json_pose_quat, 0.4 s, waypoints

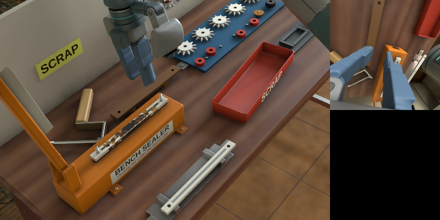R 632 226 95, -20 -10 -98, -89 -40 22, 31. Base. Camera -109 459 740, 68 -24 -69, -41 -91 -8
{"arm": {"position": [0.632, 0.226, 0.095], "rotation": [0.094, 0.834, -0.541, -0.057], "gripper": 0.031}, "base": [0.000, 0.000, 0.000]}

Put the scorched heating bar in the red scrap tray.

{"arm": {"position": [0.560, 0.274, 0.113], "rotation": [0.120, 0.830, -0.539, -0.077]}}
